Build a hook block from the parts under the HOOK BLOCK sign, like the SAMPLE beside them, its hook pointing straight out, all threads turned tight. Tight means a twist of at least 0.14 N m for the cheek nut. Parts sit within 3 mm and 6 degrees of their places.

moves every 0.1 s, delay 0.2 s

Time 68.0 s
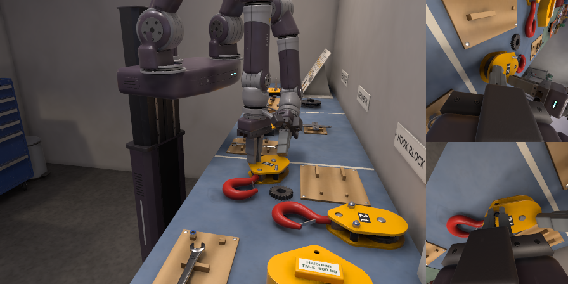C519 R527589457500600499572501569012e518462460 L549588467475564427451427453000e550484522

R499499500500542499500
R499499500501552499500
R499499500501553499500
R499499500500553499500
R499499500500553499500
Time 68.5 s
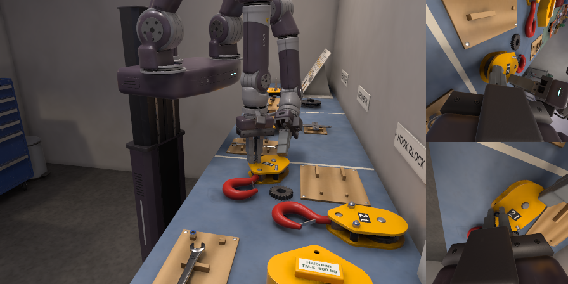C519 R527589457500600499599500513012e518462460 L549588467475564427451427453000e550484522

R499499500500552499500
R499499500500552499500
R499499500501553498500
R499499500500553498500
R499499500500553499500
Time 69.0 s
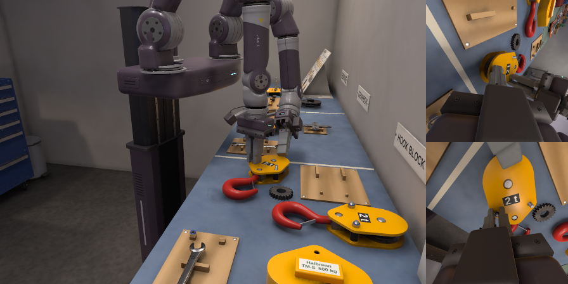C519 R527589457500600498564499423012e517463461 L549588467475564427451427453000e550484522

R499499500501552499500
R499499500501553499500
R499499500500553499500
R499499500500553499500
R499499500500553499500
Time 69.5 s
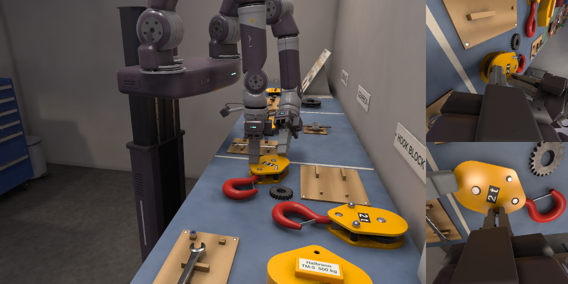C519 R527589457500600499469499405012e513463461 L549588467475564427451427453000e550484522

R499499500500553499500
R499499501500553498500
R499499501500554498500
R499499501501553498500
R499499501501553498500
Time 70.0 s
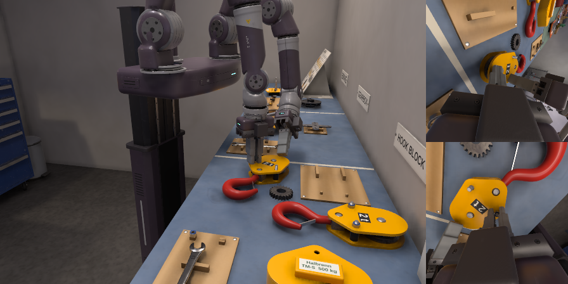C519 R527589457500600498403499475012e509465463 L549588467475564427451427453000e550484522

R499499501501553498500
R499499501500553499500e494502502 Le500502498
R500499501500553499500
R500499501500553499500
R500499500500550498500
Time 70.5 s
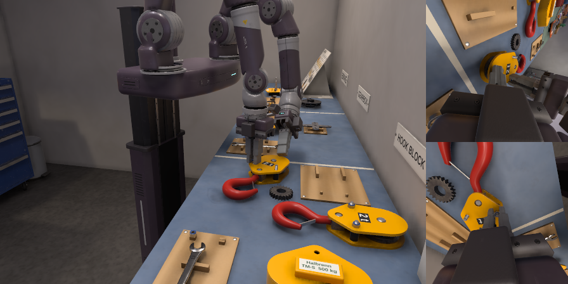C519 R527589457500600499427501568012e506465463 L549588467475564427451427453000e550484521

R500499500500532498500
hold
hold
hold
hold
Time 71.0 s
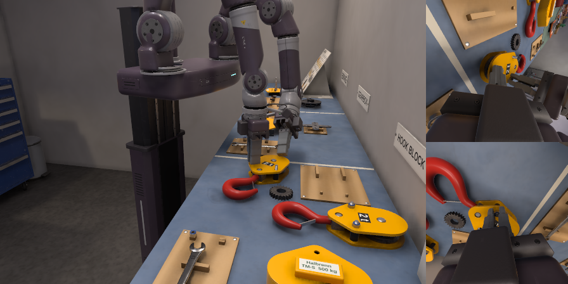C519 R527589457500600499476501597012e505466463 L549588467475564427451427453000e550484521

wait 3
R501499500500500499510
R501499500500500499508
R499499500500500500500
hold
R499500500500488500500
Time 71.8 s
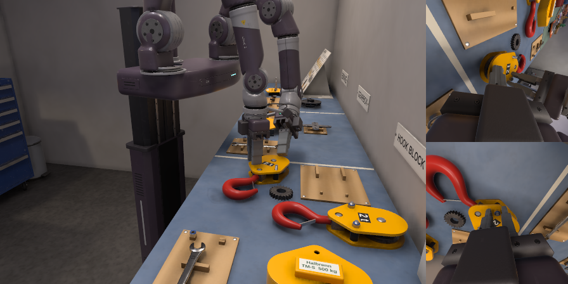C519 R528589457501600499476501597021e505466463 L549588467475564427451427453000e550484521

R499500500500467500500
R499499500499452501500
R499499500499448501500
R499500500500447501500
R499500500500446501500
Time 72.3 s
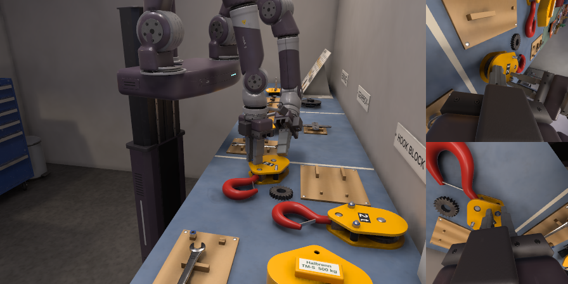C519 R528589457500600498438501579020e506466463 L549588467475564427451427453000e550484521

R499499500500446501500
R499499500500447500500
R499500500499447500500
R499500500499447501500
R499499501499446501500
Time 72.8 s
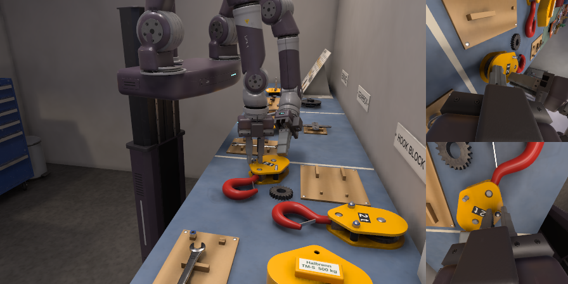C519 R528589457500600499401500490020e509465462 L549588467475564427451427453000e550484521

R499499500500446501500
R499500500500447501500
R499500500499447501500
R499499500499446501500
R499499500500447501500
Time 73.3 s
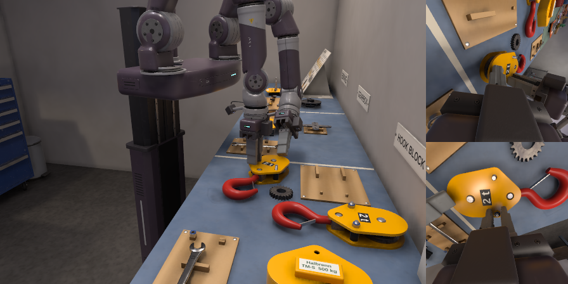C519 R528589457500600499455499411020e513463461 L549588467475564427451427453000e550484521

R499500500500447501500
R499500500500447500500
R499499500499447500500
R500499500499447500500
R500499501499447501500
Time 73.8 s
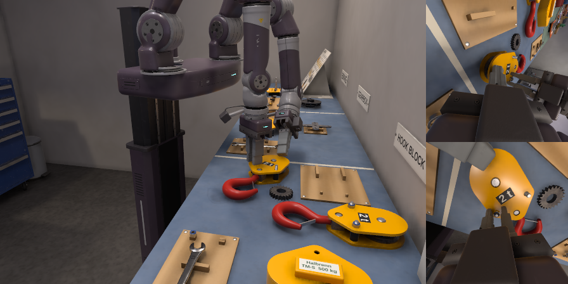C519 R527589457500600499552499415020e517463460 L549588467475564427451427453000e550484521

R499500501499447501500
R499499500500448500500
R499499500500448501500
R499500500499447501500
R499500500499447500500
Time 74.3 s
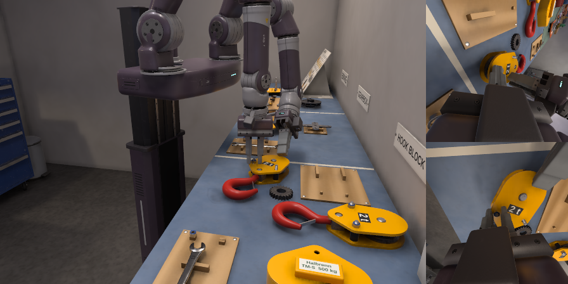C519 R528589457500600499600499499020e518463460 L549588467475564427451427453000e550484521

R499499500500459500500
R499499501500481500500
R499499500500496500500
R499499500
R499500500500501500480
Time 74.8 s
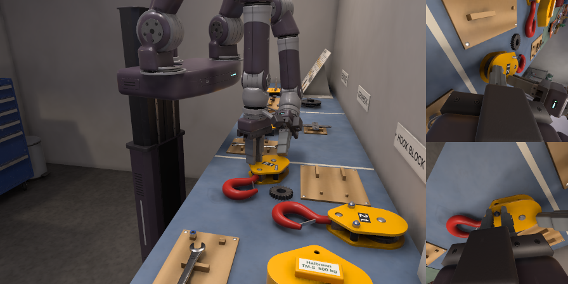C519 R528589457500600498572501569020e518463460 L549588467475564427451427453000e550484521

hold
hold
hold
R499499501500512500500
R499499501501533499500
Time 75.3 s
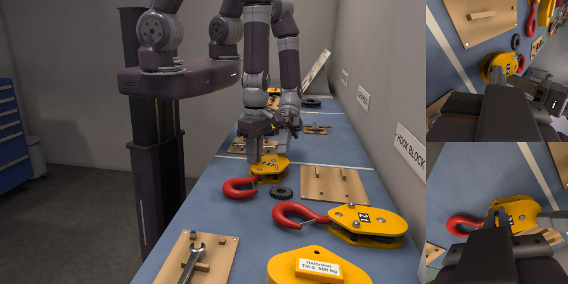C519 R528589457500600498572501569012e518463460 L549588467475564427451427453000e550484521

R499499500501548499500
R500499500501553499500
R500499500500554499500
R500499500500553499500
R500499500501553499500
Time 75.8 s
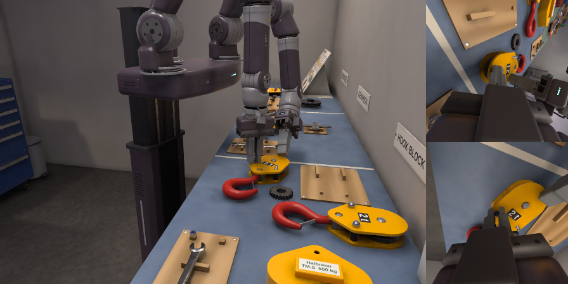C519 R527589457500600498599500513012e518463460 L549588467475564427451427453000e550484521

R500499500500552498500
R500499500500553498500
R500499500500553498500
R500499500501553499500
R501499500501553499500
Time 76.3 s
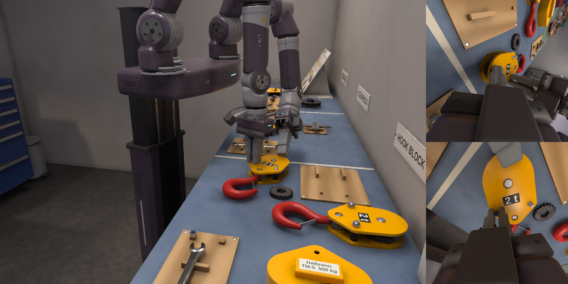C519 R527589457500600498564499423012e517463460 L549588467475564427451427453000e550484521

R501499500500553498500
R501499499500553498500
R501499499500552498500
R501499499500552498500
R501499499500553498500
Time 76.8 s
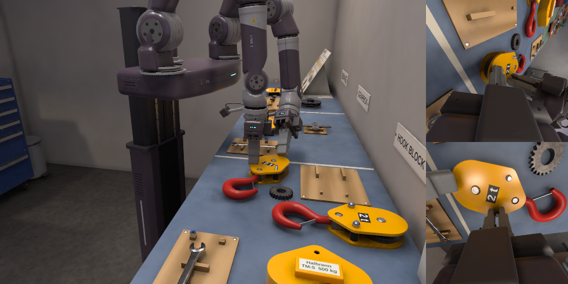C519 R527589457500600499469499405012e514464461 L549588467475564427451427453000e550484521

R500499499500553498500
R500499499500553498500
R500499499500553498500
R500499499500553498500
R500499499500553498500
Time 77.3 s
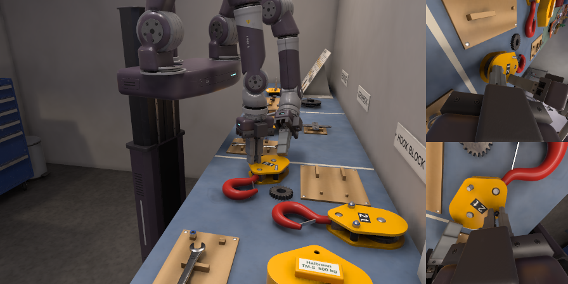C519 R527589457500600499403499475012e509465462 L549588467475564427451427453000e550484521

R500499499500553498500
R500499499500553498500
R500499499500553498500
R500499499500554498500
R500499499500542499500e502498499
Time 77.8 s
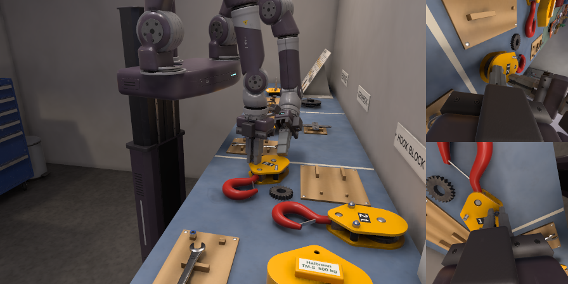C519 R527589457500600499427501568012e507466463 L549588467475564427451427453000e550484521

R500499499500520499500 Le499503501
hold
hold
hold
R499499499500499499510
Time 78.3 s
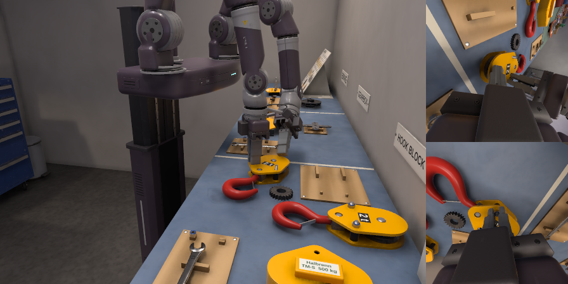C519 R527589457500600499477501597012e507466463 L549588467475564427451427453000e550485522

R499499499500499500508
hold
R499500500
R499500501499488500500
R499499501499467500500
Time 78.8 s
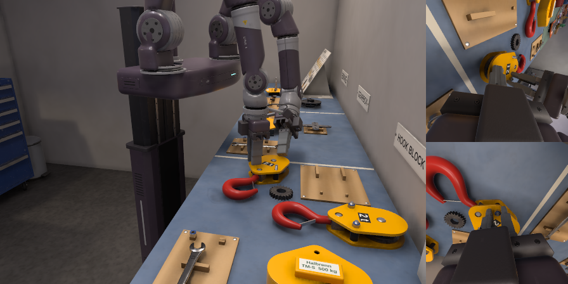C519 R528589457500600499477501597020e507466463 L549588467475564427451427453000e550485522

R499499500500452500500
R499500500500446501500
R499500500499446501500
R499499500500447501500e504498499
R499499500500447501500
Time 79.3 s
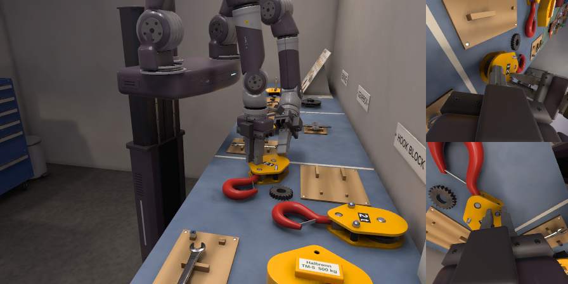C519 R528589457500600499423501564020e508465462 L549588467475564427451427453000e550485522

R499500500500447500500
R499500500500446500500
R499499500499447501500
R499499500499447501500
R499500500499447501500
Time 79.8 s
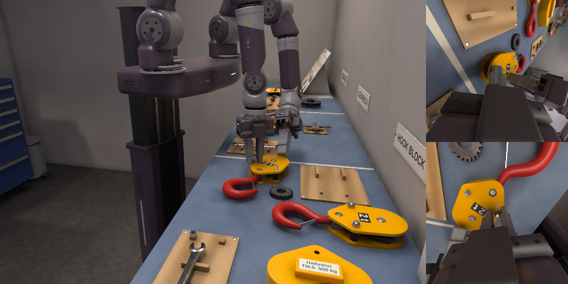C519 R528589457501600499405500470020e511464461 L549588467475564427451427453000e550485522

R499500500500446501500
R499500501500446501500
R499500500500447501500
R499499500499447500500
R499499501499448500500
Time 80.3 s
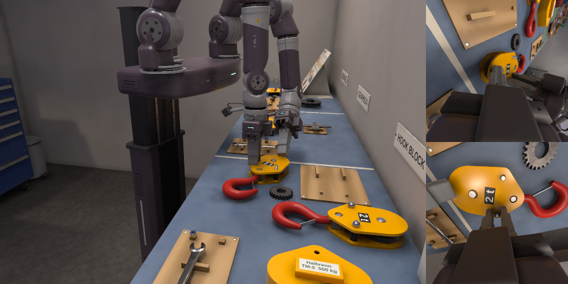C519 R528589457500600499475499403020e517463460 L549588467475564427451427453000e550484522

R499499501499447501500
R499499500500447501500
R500499500500448500500
R499500500500447500500
R499500500499447501500
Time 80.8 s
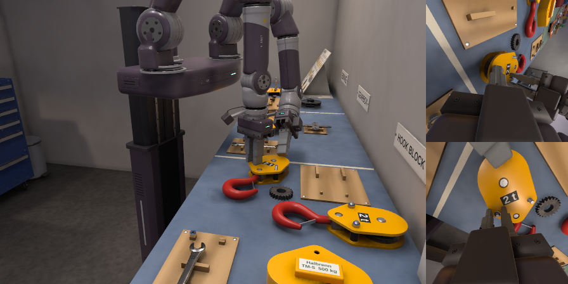C519 R528589457500600499568499427020e518463460 L549588467475564427451427453000e550485522

R498499500499448501500
R499499501500448500500
R499499500500447500500
R499499500499447500500
R499499500499459500500
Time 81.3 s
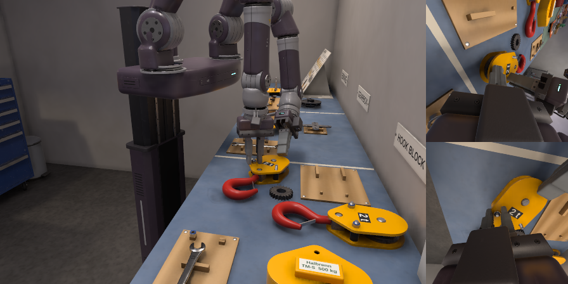C519 R527589457500600499598500518020e518463460 L549588467475564427451427453000e550485522

R499500500500480500500
R499500500
hold
R499499500500501500480
hold
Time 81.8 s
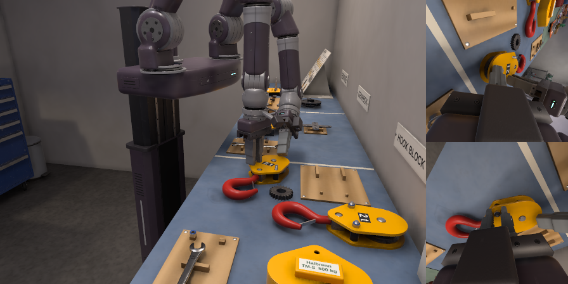C519 R527589457500600499572500570020e518463460 L549588467475564427451427453000e550485522

hold
hold
R499499501500512500500
R499499500500533500500
R499499500500548499500
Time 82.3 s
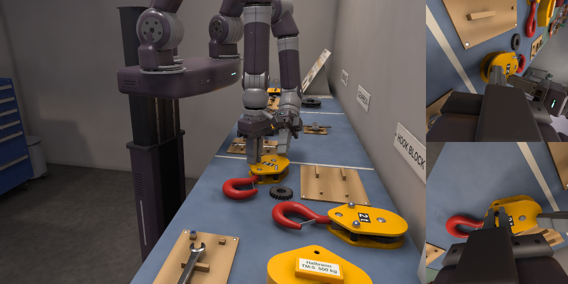C519 R527589457500600499574501568012e518463460 L549588467475564427451427453000e550485522

R499499500500551499500
R500499500500552499500
R500499500501552499500
R500499500501552499500
R500499500500552499500
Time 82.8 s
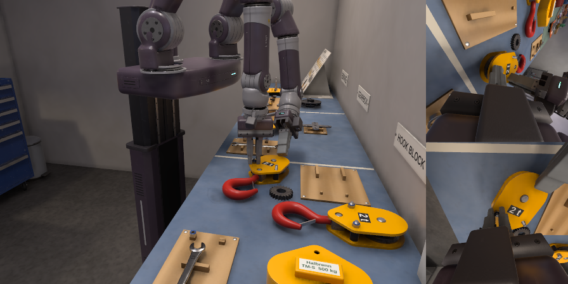C519 R527589457500600498599500485012e518463460 L549588467475564427451427453000e550485522

R500499500500551499500
R500499500500551498500
R500499500500551498500
R500499500500551499500
R500499500500552499500
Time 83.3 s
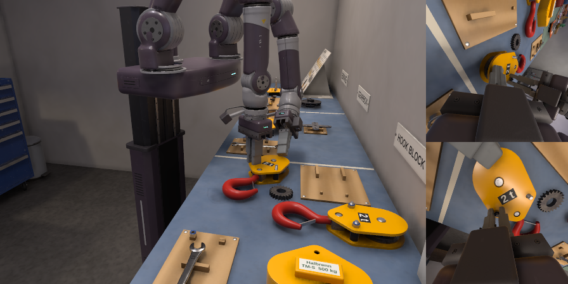C519 R527589457500600499542499409012e518463460 L549588467475564427451427453000e550485522

R500499500500552499500
R500499499500551498500
R500499499500551498500e492501501
R500499499500552498500
R500499499500552499500
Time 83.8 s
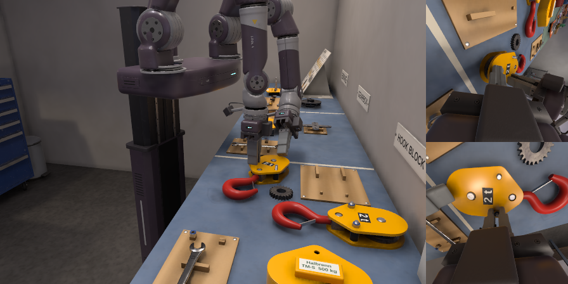C519 R527590457500600499448499415012e514464461 L549588467475564427451427453000e550485522

R500499499501552498500
R500499499500552498500
R500499499500552499500
R500499499500552499500
R500499499500552498500
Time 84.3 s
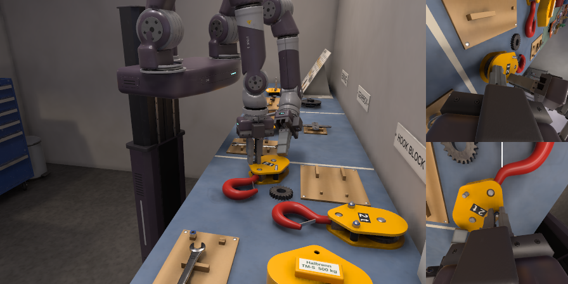C519 R527590457500600499400500496012e510465462 L549588467475564427451427453000e550485522

R500499499500552498500
R500499499500552498500
R500499499500552499500
R500499499500552499500
R500499499500553498500
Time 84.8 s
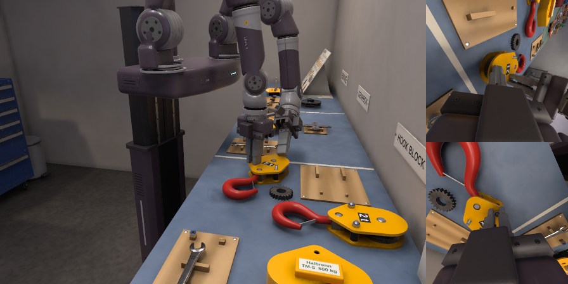C519 R527590457500600499441501581012e508466463 L549588467475564427451427453000e550485522

R500499499500541499500
R500499499500520499500
hold
R500499499499502500500
hold
